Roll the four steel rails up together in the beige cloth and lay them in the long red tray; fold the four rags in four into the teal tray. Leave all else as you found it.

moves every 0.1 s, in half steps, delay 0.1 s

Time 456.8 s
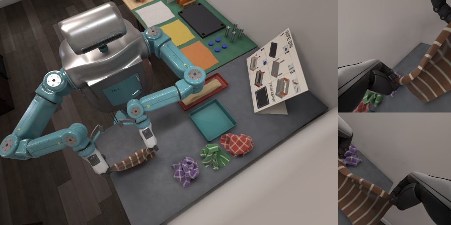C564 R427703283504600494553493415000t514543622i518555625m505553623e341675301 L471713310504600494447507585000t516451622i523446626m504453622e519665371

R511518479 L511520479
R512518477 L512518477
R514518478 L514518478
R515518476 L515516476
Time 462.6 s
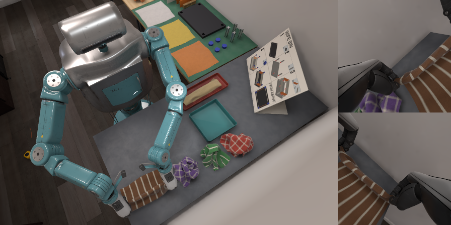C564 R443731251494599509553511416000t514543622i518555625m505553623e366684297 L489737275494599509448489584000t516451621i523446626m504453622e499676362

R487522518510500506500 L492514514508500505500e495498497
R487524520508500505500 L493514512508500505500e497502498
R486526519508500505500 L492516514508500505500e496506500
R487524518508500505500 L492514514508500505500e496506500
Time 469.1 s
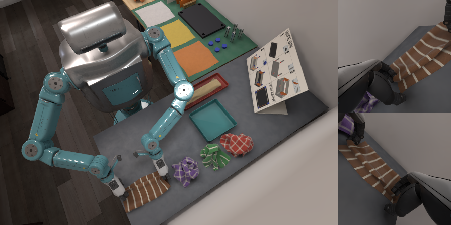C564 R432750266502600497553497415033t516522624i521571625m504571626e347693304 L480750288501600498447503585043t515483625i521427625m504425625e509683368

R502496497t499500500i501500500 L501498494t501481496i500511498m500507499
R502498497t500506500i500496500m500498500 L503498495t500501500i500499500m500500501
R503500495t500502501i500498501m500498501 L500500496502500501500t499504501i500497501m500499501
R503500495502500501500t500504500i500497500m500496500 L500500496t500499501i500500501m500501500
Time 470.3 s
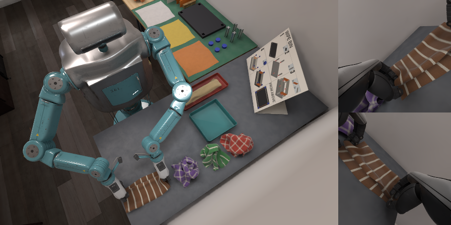C564 R433749264501600499553499415015t515531624i521562625m504561625e349693304 L481750286501600499447501585016t515469624i521437625m504438625e506683367

R503500495502500501500t500503500i500496500 L503500495t500496500i500504500m500504500
R503500495t500504500i500495500m500495500 L502500497t500496500i500504500m500505500
R502500497m500495500 L502500497502500501500t500496500i500504500m500505500
R501502498t500504500i500495500m500495500 L500500496t500496500i500504500m500505500
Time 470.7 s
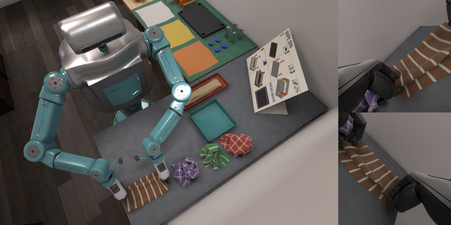C564 R434749263500600499553499415006t516535624i521556625m504556625e350693303 L482750285500600500447500585006t516464624i521442625m504444626e506683367

R501500498t500504500i500495500m500495500 Lt500496500i500504500m500506500
Rt500504500i500495500m500495500 Lt499496500i500505500m500506500
R500500500t500504500i500494499m500495500 Lt499496500i500505500m500506500
Rt500505500m500496500 Lt500495500i500505499
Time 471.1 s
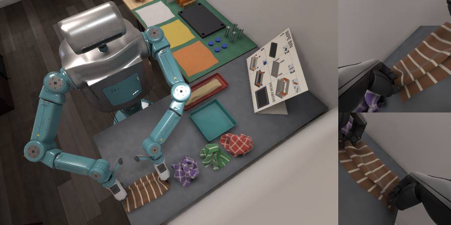C564 R434749263500600499553499415000t515538625i521552626m504550626e350693303 L482750284500600500447500585000t515461625i521446626m504451626e505683367

Rt500507499i500495498 Lt500494500i500506499
Rt501512496i499491497m500496498 Lt500493499i500506498
Rt502522491i498484493m501492495 Lt501492498i499505499m500502499
Rt503529486i497479490m501489493 Lt502483494i498512496m501505497
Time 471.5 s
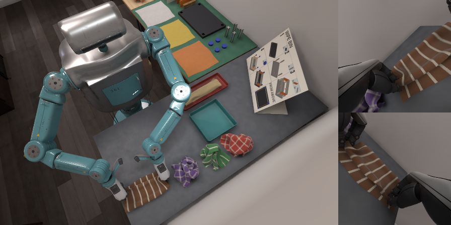C564 R434749263500600499553499415000t516538625i522552626m504549626e350693303 L482750284500600500447500585000t515460626i522447626m504453626e505683367

Rt503529487m501490494 Lt503473489i498516493m501508495
Lt503470486i498519491m501508495
hold
hold
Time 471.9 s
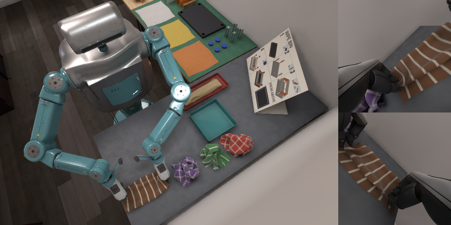C564 R434749263500600500553500415000t515539625i521549625m507549626e350693303 L482749284500600500447500585000t514457625i520450626m504458623e505683366

Lt504473487
hold
hold
hold
R500492500508500505500 L499492502506500506500
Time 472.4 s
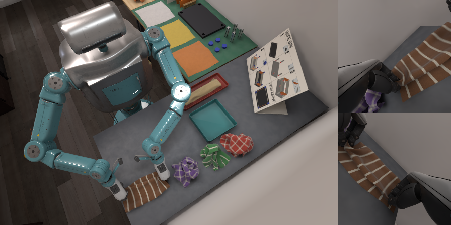C564 R434749263500600499553499415000t515539625i521549625m508549626e350693303 L482750284500600500447500585000t514455624i522449626m504458623e505683367

R499484502517500511500 L500484504512500515500
R499480502519500512500 L501480506514500518500
R496482502519500512500 L500482507517498518500
R494486506522500514500 L497486512519498519500
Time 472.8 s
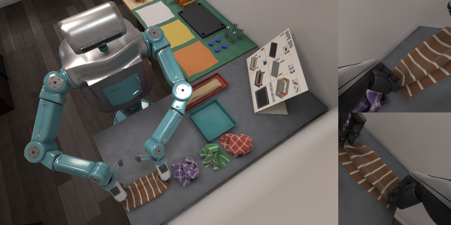C564 R433746264492599512552515416000t515539625i521549625m508549626e354690301 L481746286488599510447485584000t514455624i522449626m504457623e506681366

R495492508524500515500 L495492516520498522500t504475488
R494494510525500516500 L495496520521496523500
R493496512527500517500 L493498522523496524500e499496497
R492498514527500517500 L492498521523498524500e495496497
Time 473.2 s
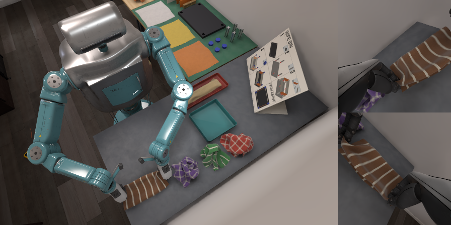C564 R432744266483594528550533420000t514539625i521549625m508549626e358688299 L480745290474594523449466579000t514455624i522449626m504457623e506681366

R493500512525500516500 L493498522521498523500
R493500512524500515500 L492500521520496522500
R493502512520500513500 L493504519517496518500
R496508507514500508500 L495510511511498512500
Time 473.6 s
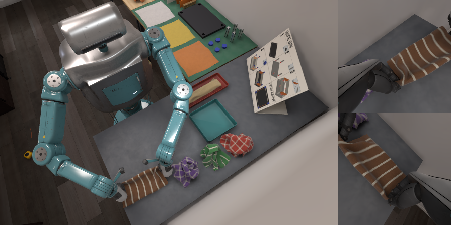C564 R429744270472584547545555429000t515539625i521549625m508549626e367687298 L477744295458583537455445571000t514455624i522449626m504457623e505681366

R498512503506500506500 L499512506506500506500
R498514503 L498514503
R499514502 L499514502
L499510502
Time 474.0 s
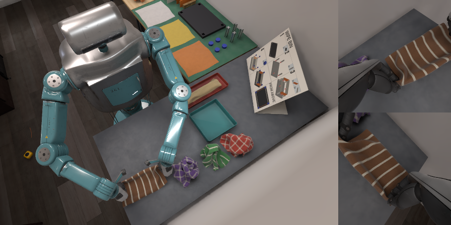C564 R429747271469582549543557430000t515539625i521549625m508549626e368688298 L477747296455580539457442569000t514455624i522449626m504457623e504683366

R500504500
hold
hold
R501504498 L501504498
R502510497 L503508495
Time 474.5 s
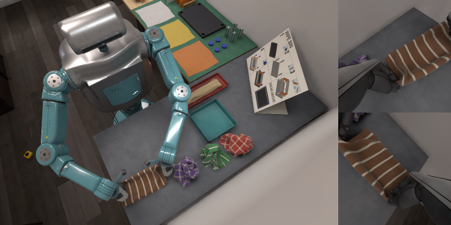C564 R429747271469582549543557430000t515539625i521549625m508549626e368688298 L477747296455581539457443569000t514455624i522449626m504457623e504683366

R503510495 L504510493
R504506493 L504508493
R505502492 L505504492
R506502490 L505502492
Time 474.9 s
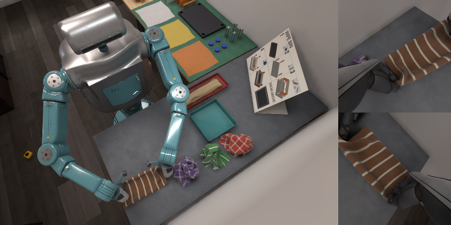C564 R430749270469582549543557430000t515539625i521549625m508549626e370689298 L477749295455580539457442569000t514455624i522449626m504457623e500683364

R505502489 L506500490
R506500490 L507500488
R506500490 L506502487
R506500490 L506502490
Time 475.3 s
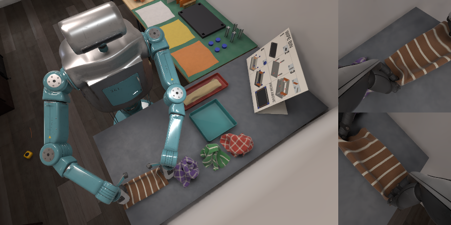C564 R431749268469582549543557430000t515539625i521549625m508549626e373688298 L479749293455580539457442569000t514455624i522449626m504457623e496682362

R504500493
L501500498
hold
hold
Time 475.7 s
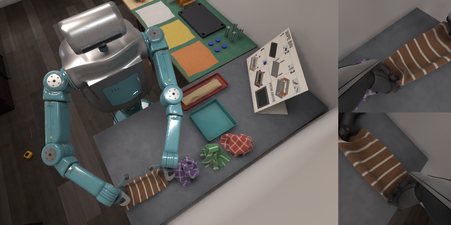C564 R432749266469582549543557430000t515539625i521549625m508549626e374688298 L479749292455581539457442569000t514455624i522449626m504457623e494682362

R500498500498500499500t503526489i498484493m497490495 L500498500498500499500t504478490i498517492m501503498
R499498502t502517494i499492496m497495496 L499498502t502487495i498510496m501499500
R498496503498500499500t501500498i500507500m498506498 L498498503498500499500t501504499i500498499m500490502
R496496502498500499500t502502499i501504500m499504499 L498496503498500499500t502504500i501500499m500491502
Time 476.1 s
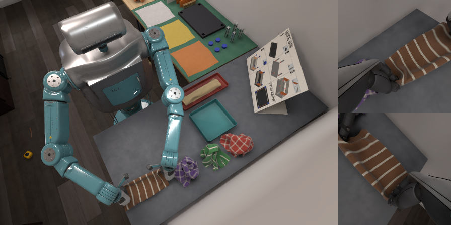C564 R432749267470583548544556430000t514538625i521550626m504550625e373688298 L479749292456581538456444570000t514455624i521447626m504455623e497682363

R497496501498500499500t502497500i500513501m500510500 L499496502498500499500t501510500i501494499m499488502
R499496502498500496500t502498500i500507499m499505500 L499496502498500499500t501507501i500499499m500493502
R499492502496500495500t501492500i499510499m500508500 L499492502495502497500t501512501i500493499m501489501
R499488502493500496500t500497500i500501499m500502500e483490497 L499486502494504494500t500505501i500496500
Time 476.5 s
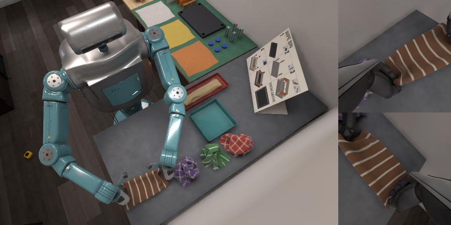C564 R431748267472584546545554429008t516536624i521560625m504559625e370688298 L479748292457583536456446572005t515464624i521443625m504445625e500682364

R500480500492500495500t499493500i500505500m500506500 L500478500491508492500t500507500i499490499m501486500
R500472500488500493500i500502501 L500472500490510489500t500501500i499496500m500493500
R500468500485500490500t500491500i500508500m500509500 L503470499489512488500t500506500i500493500m500493500
R501468503485500490500t500497500i500502500m500503500 L502468501487514487500t500504500i500497501m499498501
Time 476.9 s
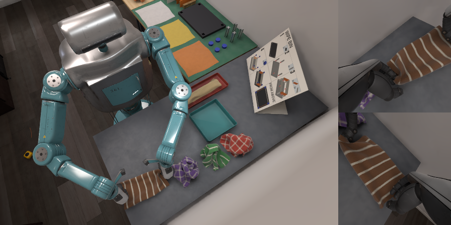C564 R431742267476589538547545424021t515529624i521565625m504565625e365686297 L479743292466588533457455578021t515469624i521434625m504434625e506680366

R500470507485498490500t500493500i500506500m500506500 L503470502484518488500t500509500i500491500m500493500e534480509
R502470513486496489500t500498500i500502500m500502500 L502470504484522488500t500503500i500497500m500499500
R502472515486496489500t500492500i500508500m500508500 L503470507483524489500t500507500i500495500m500494500
R503472518484496488500t500497500i500502500m500502500 L503470507483524489500t500503500i500500501m500499500
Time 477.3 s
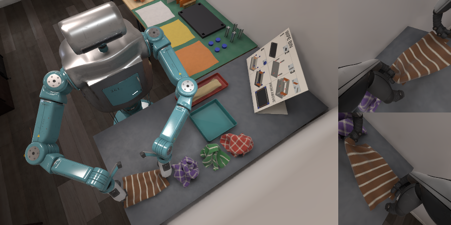C564 R432736268483595527552532421032t515524624i521570625m504571625e358685298 L480736293479595525467469589033t515476624i521428625m504429625e513676369

R502472520483496489500t500494500i500505500m500505500 L505472508483524489500t500508500i500494500m500493500
R500472519485494490500t500498500m500502500 L505472508483524489500t500502500i500499500m500498500
R502472520486494489500t500497500i500504500m500503500 L505472508483524489500t500507500i500494500m500493500
R502472520484496488500t500498500m500502500 L505472508483526489500t500502500i500499500m500499500
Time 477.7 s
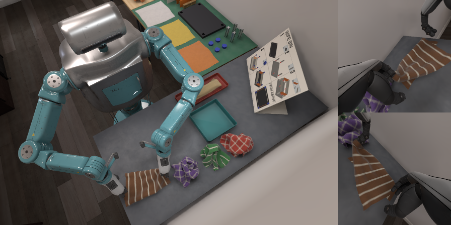C564 R433730272490598514557517420041t515519624i521575625m504575625e351684299 L482730294491598515481483597043t515482624i521424626m504424625e520674373

R500470519484496488500t500498500 L505472508483526489500t500507500i500494500m500493500
R501474517486496489500 L505472508485522490500t500511500i500489500m500490500
R503484511 L502482504490514494500t500512500i500488500m500488500
R500496504498498499500 Lt500508500i500492500m500492500
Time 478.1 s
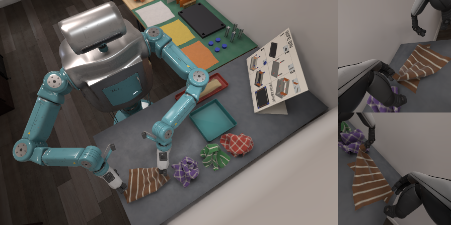C564 R433725275497600504560505420044t515517624i521576625m504576625e347683300 L483725295499600506495494600060t515490625i521415626m504416625e524672376

R500500500 Li500498500
hold
hold
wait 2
R507514504498514499500
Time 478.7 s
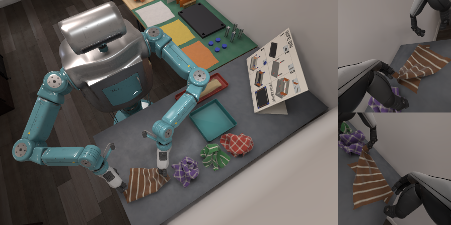C564 R433725275497600504560505420044t515517624i521576625m504576625e347683300 L483725295500600505497495600070t515496625i521410626m504411625e525672377

R515526510496528500500t500501500
R519532512496534500500t501505500i500498500m500499500e534522498
R519532512497534498500t500501500e536522499
R516532512497534498500t501503500e538526500
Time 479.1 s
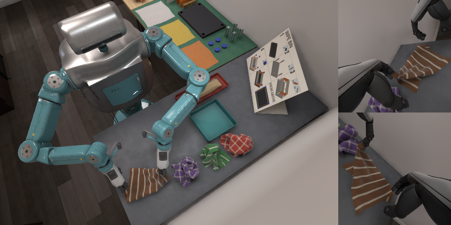C564 R436730277498600502544503410041t515519624i521576625m504576625e353687300 L483725295500600505496495600070t515496625i521410626m504411625e525672377

R516534512496534500500t500499500i500499500m500499500
R519534512496534500500t500503500i500499500 L500500500
R519532512496532500500t500500501m500499500
R517532511496530500500t500502500i500499500
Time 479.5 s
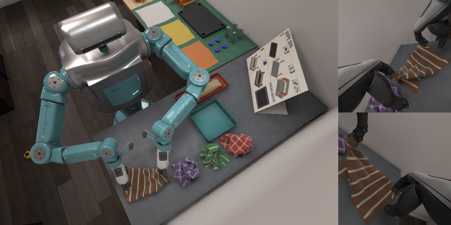C564 R440737279500600500520500402039t515521624i521574625m504575625e363694301 L483725295500600505496495600070t515496625i521410626m504411625e525672377

R515534510496528500500t500506499i500496500m500498500
R512534507498520499500t500499499i500499500m500499500
R508532505498510499500t500498500
R505530503i500502500
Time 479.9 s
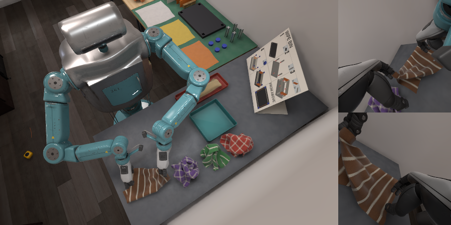C564 R443744281500600498502498400035t515523624i521572625m504574625e369699303 L483725295500600505496495600070t515496625i521410626m504411625e525672377

R505528503
R503522502
R502516501
R500512500
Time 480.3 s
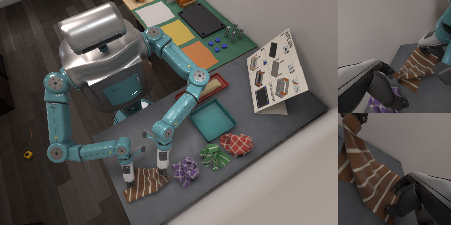C564 R444750282500600498502497400038t515520624i521574625m504574625e370701305 L483725295500600505496495600070t515496625i521410626m504411625e525672377

R500510500
hold
hold
R498510499t501502500i500498500m500498500
Rt501506500i500497500m500499500
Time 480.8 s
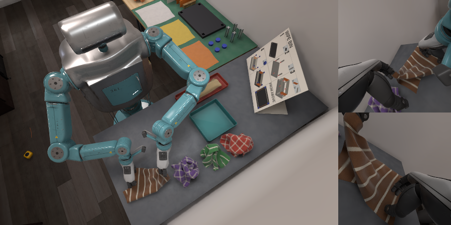C564 R444750282501600498502498400038t514520624i521573625m504573625e370702305 L483725295500600505496495600070t515496625i521410626m504411625e525672377

Rt502512498i500493499m500497499
Rt502518496i499490498m500496499
R498510499t502517496i499490498m500495499
Rt501510498m500495500
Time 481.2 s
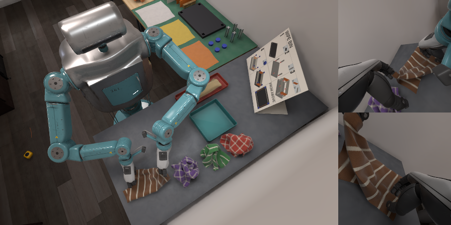C564 R444751281501600498502498400016t516535621i520564623m504569624e370702305 L483725295500600505496495600070t515496625i521410626m504411625e525672377

Rt500502500i500498500
Rt499497502i501501501
Rt499495502 L500500500
Rt499495502i500502501m500500501
Rt499492502i500504501m500501501
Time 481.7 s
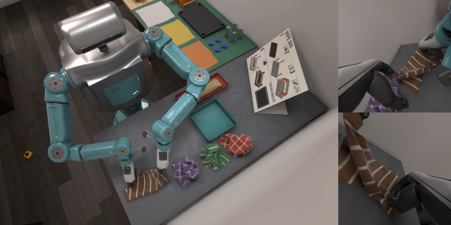C564 R444751281501600497502497400012t516537622i521562624m504566624e370702305 L483725295500600505497495600070t515496625i521410626m504411625e525672377

Rt499491502
Rt499491502i500504501m500501501
Rt500495502
Rt500502500i500499500m500499500
Rt501508499i500495499m500497499
Rt501510497i500493498
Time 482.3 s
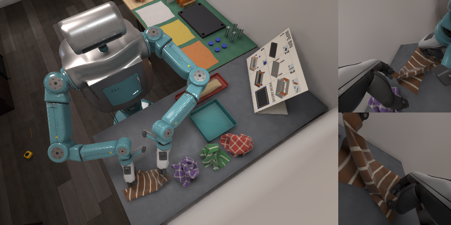C564 R444750281501600497502497400017t515534623i521565625m504566625e370702305 L483725295500600505496495600070t515496625i521410626m504411625e525672377

Rt502515495i500490497m500494498
Rt501511496
Rt501507498i500495499
Rt501509497i500493499m500497500
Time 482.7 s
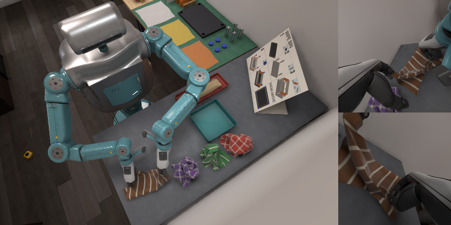C564 R444751281500600497502497400001t516544620i521558622m504561623e370702305 L483725295500600505496495600070t515496625i521410626m504411625e525672377

Rt501508497
Rt501512495i499491497m500496499
Rt501512495i499491497
Rt501514494i499489496m500496499
Rt501514494
